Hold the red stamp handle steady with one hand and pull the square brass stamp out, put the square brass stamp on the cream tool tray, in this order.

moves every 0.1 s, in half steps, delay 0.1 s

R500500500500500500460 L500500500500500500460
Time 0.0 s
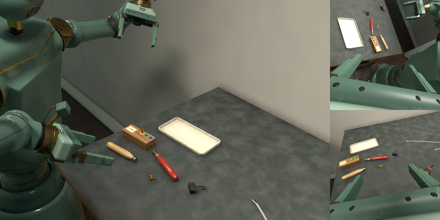C532 R458637421574556538552489415110e355620366 L472613543489564424408466484110e441627623

R501502497507502500460 L498502497501498502460
R502508492517504500460 L498506490502496503460
R501514487526508502474 L497510482501496504460
R503516483533512502500 L497512478502496506500
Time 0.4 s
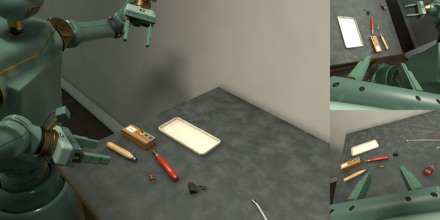C532 R458638420574553540550496413070e354622366 L472615542489565425408464482056e442628622

R507518485534514503500 L496516476503494508500
R508518487535514505500 L495518472503492508500
R510518490533516506500 L496518469504492509500
R511518492532518507500 L497518471504492509500
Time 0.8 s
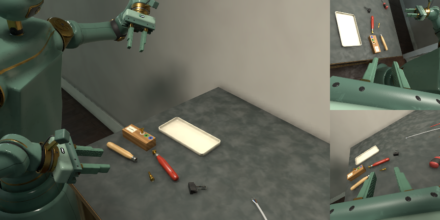C532 R460643416578544545538523411044e350630369 L471619535489566426412458476034e445631619

R515520494529520507500 L495520472504492509500
R518520497527522508500 L494520470504490509500
R521520502525524512500 L496518469503490508500
R525520505524526513500 L497518471503492508500
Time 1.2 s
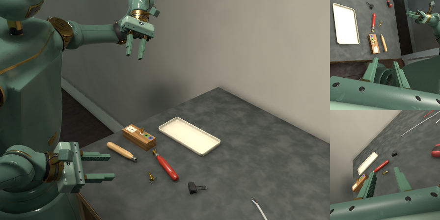C532 R464648416582541541522544413044e352630369 L470623528490567427417454469034e448633616

R525518507519524513500e536470485 L496518473504494509500
R521516510515522514500e537466484 L496514476503494508500
R520514511512520514500e541480489 L495512479502494506500
R520512508512522514500e540522499 L496512481502494506500
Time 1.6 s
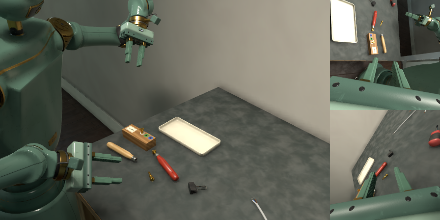C532 R469652418583545532503555416044e360625366 L470627523489568428421449464034e451635612

R524514510509524516500e549560507 L495514479503494508500
R527514515507524517500 L496514476503492508500
R530514523506526520500 L496516473503492508500
R531516527504526524500 L495518472503492508500
